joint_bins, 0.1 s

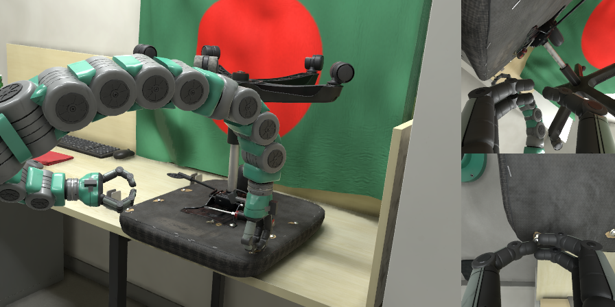R joints 20 20 9 12 -9 24 -27, 652 -592 75, 0 0 -100, 100 -10 0, 0, tips 0 -10 127, 12 8 129, -12 1 127. L joints -9 17 -29 29 5 -30 -101, 681 -235 152, 58 -82 1, 58 42 70, 11, tips 0 15 130, 12 -13 131, -12 -14 131. Camera -406 -931 591, 90 36 -25, 38 -92 7

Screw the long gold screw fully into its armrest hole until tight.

126 128 129 128 126 128 171 0 128 128 128 128 129 128 128 129 128 128 128 128 128 128 128 128 22 128 128 128 128 128 128 128 128 128
